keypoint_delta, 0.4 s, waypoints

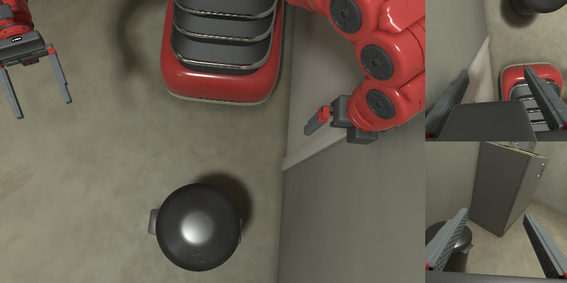R -324 637 201, 36 14 -92, -91 -15 -38, 80. L 218 599 139, 0 100 0, -99 0 10, 80. Camera 1388, 0 98 20, 100 0 0

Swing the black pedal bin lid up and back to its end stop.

R504494485464505489546515519 L500500500
